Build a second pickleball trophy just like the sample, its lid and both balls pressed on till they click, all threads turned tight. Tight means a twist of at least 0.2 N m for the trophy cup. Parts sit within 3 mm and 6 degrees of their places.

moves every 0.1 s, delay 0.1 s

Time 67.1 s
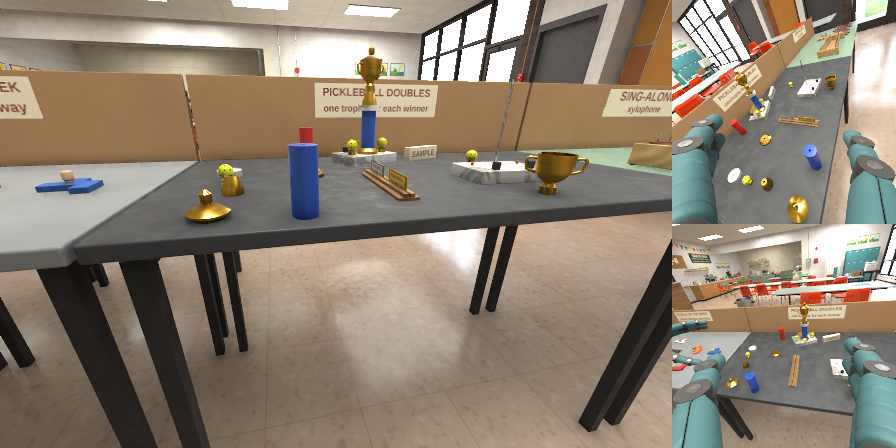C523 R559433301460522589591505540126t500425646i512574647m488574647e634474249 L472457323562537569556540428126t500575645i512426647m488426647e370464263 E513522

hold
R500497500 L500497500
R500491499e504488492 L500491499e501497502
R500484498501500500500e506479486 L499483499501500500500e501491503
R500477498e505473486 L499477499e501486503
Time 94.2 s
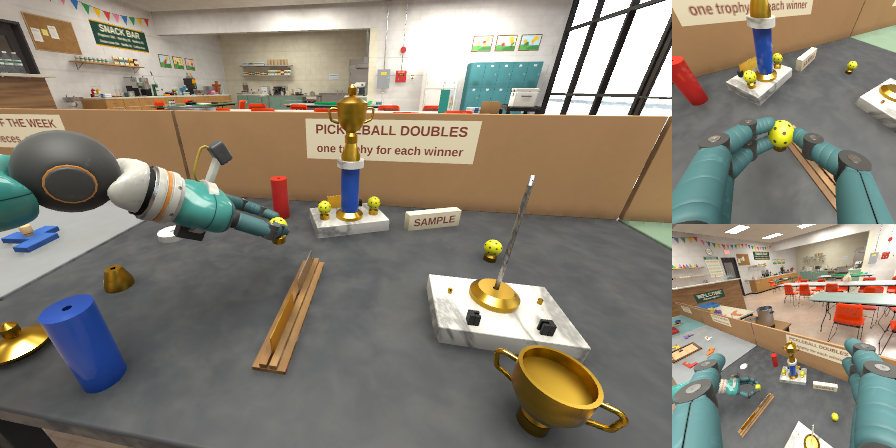C526 R549437304455522586589505545126t500425646i512574647m488574647e629475238 L485548342565553554564500423017t500516644i512483646m488483646e388519261 E509526

L549497484500511500500
L549497484500512500500
L549498484500512500500
L549500484500511500500
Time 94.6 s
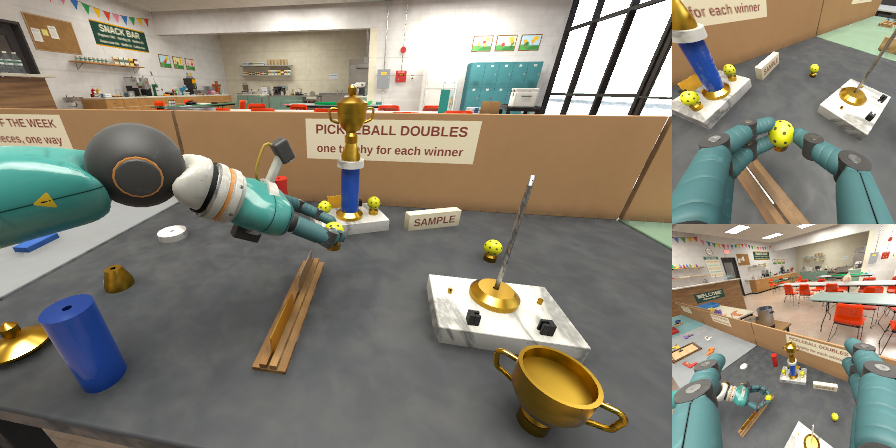C526 R549437304455522586589505545126t500425646i512574647m488574647e629475238 L504547335573553543551501414017t500516644i512483646m488483646e399521269 E509526

L550500484500511500500
L549500485500511500500
L548500485499511500500
L545502486499510500500
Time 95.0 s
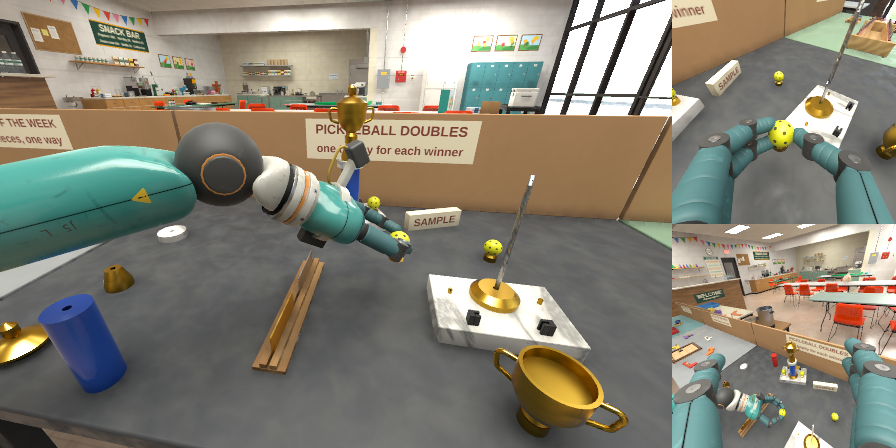C526 R549437304455522586589505545126t500425646i512574647m488574647e629475238 L526547328579553530536500407017t500516644i512483646m488483646e413522276 E509526

L537507491500508500500
L528513496500505499500
L518514501
L510512502500500500500
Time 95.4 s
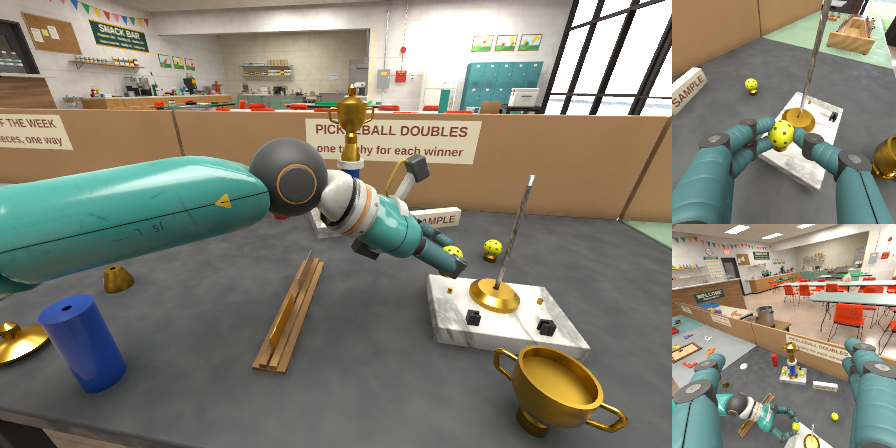C526 R549437304455522586589505545126t500425646i512574647m488574647e629475238 L540552325582553523528500404017t500516644i512483646m488483646e424523279 E509526

L504507501
hold
L500500500
hold
Lt500476488i500521491m500521491
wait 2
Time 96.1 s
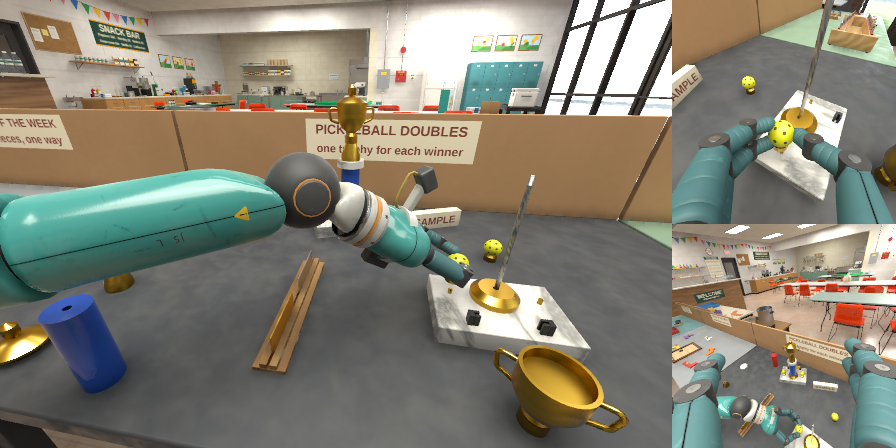C526 R549437304455522586589505546126t500425646i512574647m488574647e629475238 L541553326581553524528500404017t500516644i512483646m488483646e425523279 E509526

L499503500498500499500
L498506499497500499500
L498508499497500499500
L499508499
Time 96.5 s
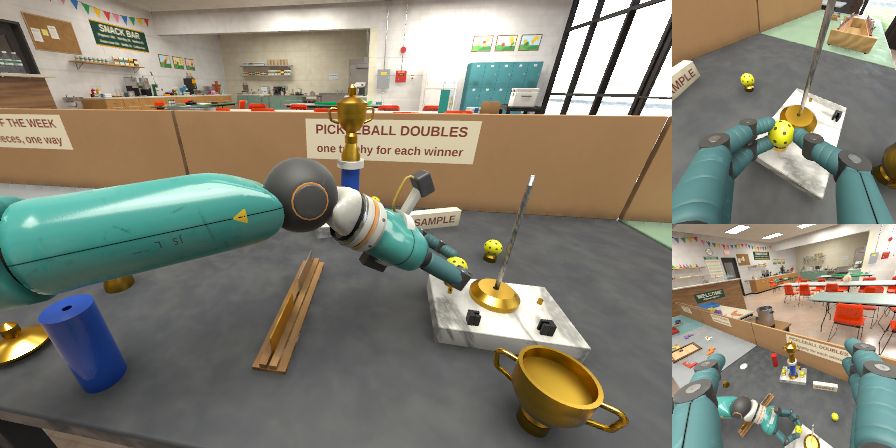C526 R549437304455522586589505546126t500425646i512574647m488574647e629475238 L540555325582553522528496404017t500516644i512483646m488483646e425524279 E509526

L499508500499500500500
L500507500
L500504500
hold
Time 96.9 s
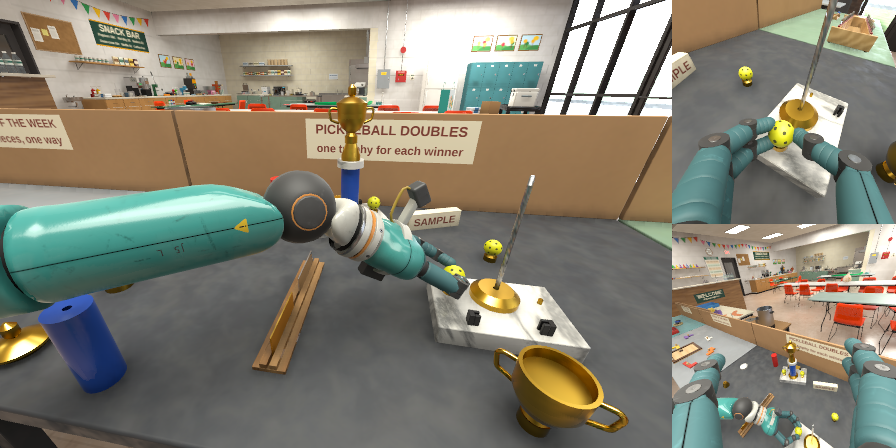C526 R549437304455522586589505546126t500425646i512574647m488574647e629475238 L540558325582553521528495404017t500516644i512483646m488483646e425524278 E509526

hold
hold
L500504500
L500507500
L499510500
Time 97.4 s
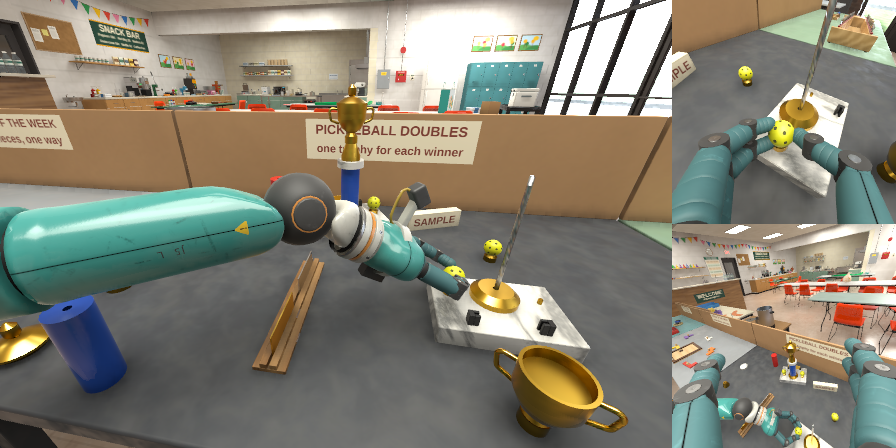C526 R549437304455522586589505546126t500425646i512574647m488574647e629475238 L540558325583552521528496404017t500517644i512483646m488483646e425524278 E509526

L500512501
L500513501
L499512501t500473486
L499508501
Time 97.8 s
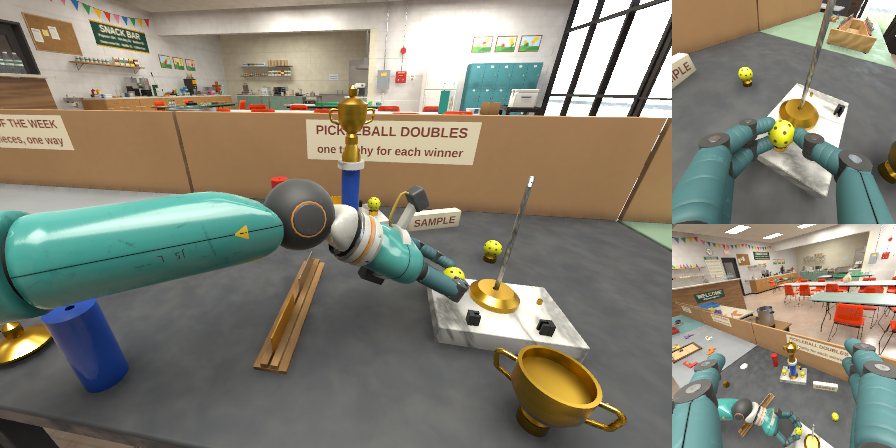C526 R549438304455522586589505546126t500425646i512574647m488574647e629476238 L541559325583551522528496404017t500517644i512483646m488483645e425525278 E509526

L500504501
L500500501
L500498501
L500498501
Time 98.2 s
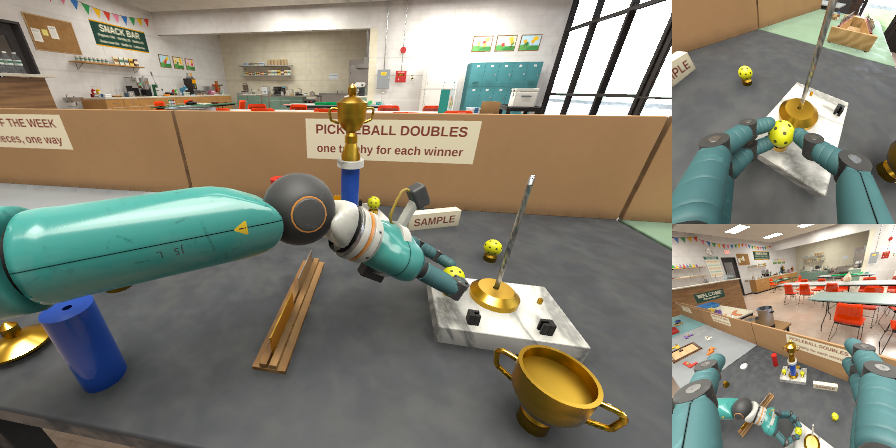C526 R549437304455522586589505546126t500425646i512574647m488574647e629475238 L540558325582553521528495404017t500517644i512483646m488483645e425524279 E509526

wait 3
L500499500
L500500500t500479491i500516494m500516494
L500501500t500493497i500506498m500506498
Lt500501500i500499500m500499500
Lt500502500i500498500m500498500
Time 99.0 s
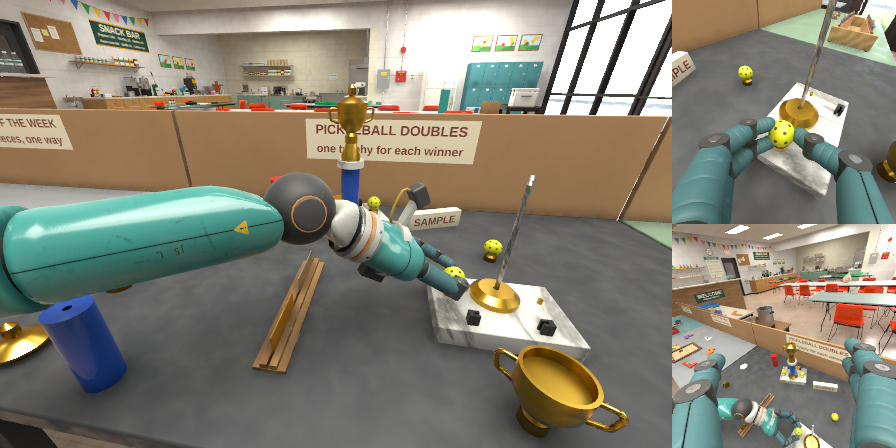C526 R549437304455522586589505546126t500425646i512574647m488574647e629475238 L540558325582553521528495404021t500519644i512481646m488481646e425524278 E509526

Lt500503500i500497500m500497500
L500501500t500503500i500496500m500496500
Lt500508500i500492500m500492500
Lt500508501
Lm500495501
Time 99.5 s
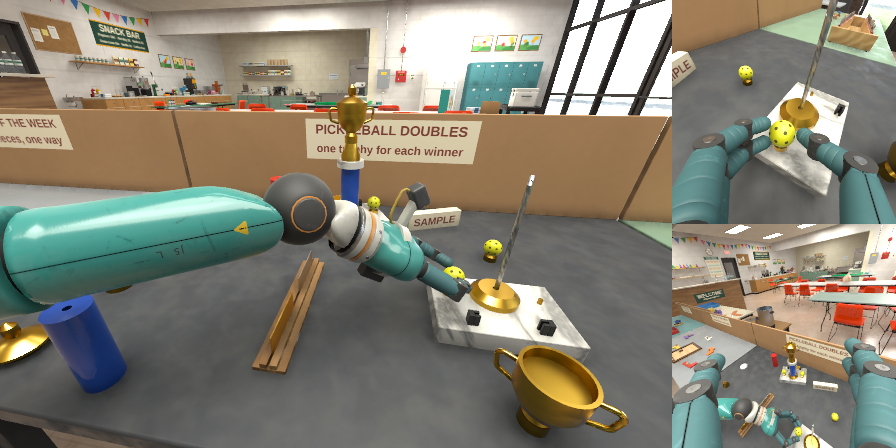C526 R549437304455522586589505546126t500425646i512574647m488574647e629475238 L540558325582553521528495404035t500527645i512474646m488474646e425524278 E509526

Li500498501
hold
hold
R504507501t500508500i500492500m500492500 L494496498
R508516503499500499500t500512500i500488500m500488500 L487490497t500504500i500496500m500496500
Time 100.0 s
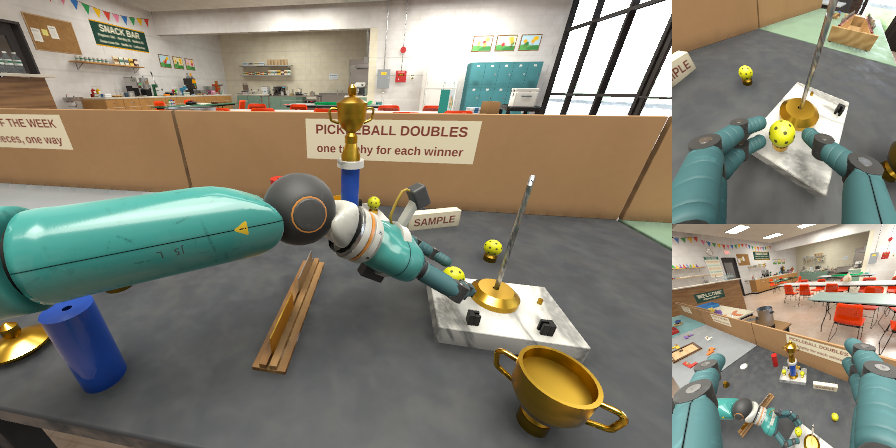C526 R551439304455522586589505545123t500429646i512570647m488570647e629477237 L538557325582553521528495404039t500528645i512473647m488473647e424524278 E509526

R514529506498500498500t500511500i500489500m500489500 L475483496500499500500t500513500i500487500m500488500
R520539508497500498500t500509499i500490499m500490499 L465477497t500514500i500485500m500486500
R523544508497500498500t500507500i500489500m500489500 L458480503500498502500
R523545508497500498500t500506500i500489500m500489500 L456483511499496503500
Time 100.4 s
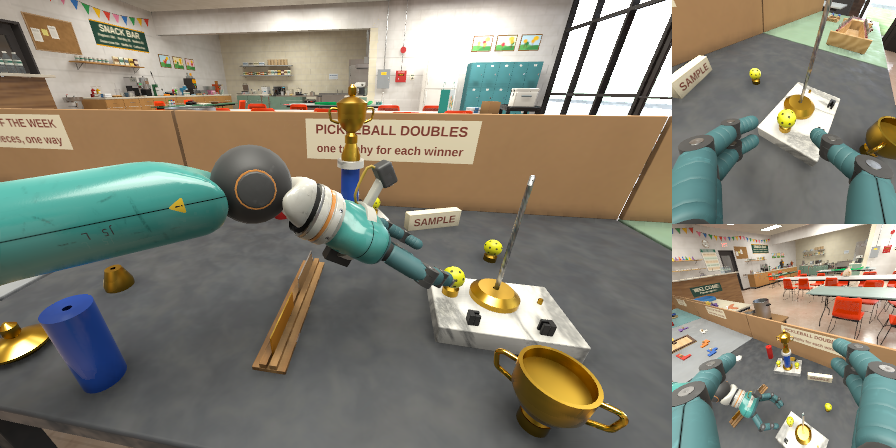C526 R558454307455527585589504545100t500440646i512557647m488557647e631489227 L525549325581554524530496405063t500541645i512460647m488461647e410520277 E509526

R523547509497500498500t500506500i500488500m500488500 L455487515499494503500
R522546510497500498500t500507500i500489500m500489500 L454489517500494503500
R521547511496501498500t500507500i500489500m500489500 L454489517500495503500
R519547513496501497500t500508500i500488500m500488500 L454488518500494503500
